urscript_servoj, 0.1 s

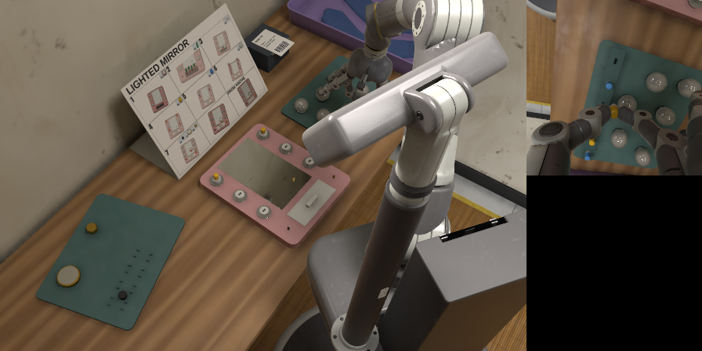R joints 28 32 11 104 -17 50 -74, 588 -160 127, 5 4 -100, 69 72 7, 6, tips 0 -16 175, 30 106 171, 0 14 177, -30 104 173. Torso joints 734. Base. Camera -357 431 1270, 55 -18 -81, -31 -95 0
servoj([0.4801, 0.5501, 0.1976, 1.8078, -0.3002, 0.8796, -1.2995])
rq_move(245)
set_thumb([0.000, -0.016, 0.175])
set_index([0.030, 0.106, 0.171])
set_middle([0.000, 0.014, 0.177])
set_ring([-0.030, 0.104, 0.173])
set_torso([0.734])
set_base([0.000, 0.000, 0.0000])

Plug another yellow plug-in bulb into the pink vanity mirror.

servoj([0.4232, 0.4784, 0.2123, 1.9338, -0.2821, 0.8228, -1.2137])
rq_move(255)
set_thumb([0.000, 0.005, 0.164])
set_index([0.030, 0.108, 0.170])
set_middle([0.000, -0.020, 0.158])
set_ring([-0.030, 0.108, 0.170])
set_base([0.000, 0.000, -0.0001])
